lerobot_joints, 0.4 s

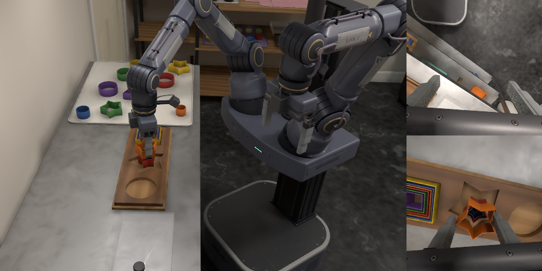R joints -22 50 0 72 -20 67 46, 550 -35 82, 0 0 -100, 25 97 0, 59. L joints -16 0 -17 88 -20 92 -2, 372 328 291, 0 0 -100, 0 100 0, 110. Torso joints 438. Base. Camera 953 841 833, -46 -66 -60, -84 54 4
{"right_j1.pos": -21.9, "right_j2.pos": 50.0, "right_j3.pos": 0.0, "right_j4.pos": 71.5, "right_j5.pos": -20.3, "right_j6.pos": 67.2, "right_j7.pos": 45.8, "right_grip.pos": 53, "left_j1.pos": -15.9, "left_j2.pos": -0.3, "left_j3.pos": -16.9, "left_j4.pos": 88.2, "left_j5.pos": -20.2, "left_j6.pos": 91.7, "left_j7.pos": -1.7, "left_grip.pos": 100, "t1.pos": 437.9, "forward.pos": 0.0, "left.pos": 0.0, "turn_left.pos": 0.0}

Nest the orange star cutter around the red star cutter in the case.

{"right_j1.pos": -21.3, "right_j2.pos": 51.1, "right_j3.pos": -0.1, "right_j4.pos": 72.3, "right_j5.pos": -20.6, "right_j6.pos": 65.3, "right_j7.pos": 45.4, "right_grip.pos": 49, "left_j1.pos": -15.9, "left_j2.pos": -0.3, "left_j3.pos": -16.9, "left_j4.pos": 88.2, "left_j5.pos": -20.2, "left_j6.pos": 91.7, "left_j7.pos": -1.7, "left_grip.pos": 100, "t1.pos": 437.9, "forward.pos": 0.0, "left.pos": -0.1, "turn_left.pos": 0.0}
